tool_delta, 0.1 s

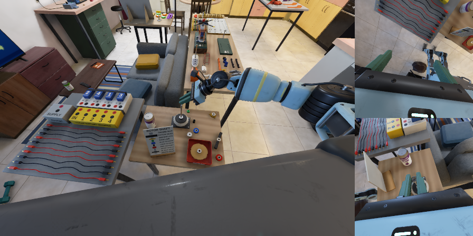R 25 445 420, -74 67 9, 12 1 99, 14. L -458 142 64, 0 100 0, 99 0 16, 110. Base. Head -9 55. Camera 652, 0 82 57, 100 0 0

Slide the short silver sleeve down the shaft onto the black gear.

R498499501500500500495 L500500500 B500500500
